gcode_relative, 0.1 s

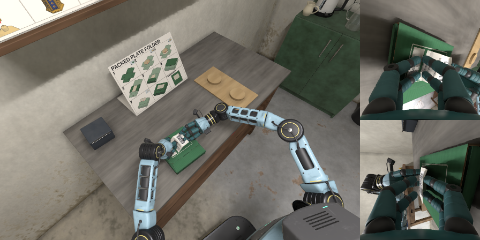R 611 -4 896, 9 95 -30, 3 -31 -95, 12, tips 18 -14 131, 19 14 131, -19 13 130, -19 -13 131. L 607 77 869, 23 -52 -82, 32 -76 57, 1, tips 19 11 131, 19 -6 129, -19 -6 129, -19 11 131. Base. Camera 221 276 1745, 47 -31 -83, -55 -83 0

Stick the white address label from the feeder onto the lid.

T1 G91 G1 X0.3 Y-1.2 Z-0.3 A0.0 B0.0 C0.0 S15.6
T1 M100 (index) 0.0 1.4 -0.2
T2 G91 G1 X0.0 Y0.0 Z0.0 A0.0 B0.0 C0.0 S36.0
T2 M100 (index) 0.0 -1.5 0.1
T2 M100 (middle) 0.0 -1.5 0.1
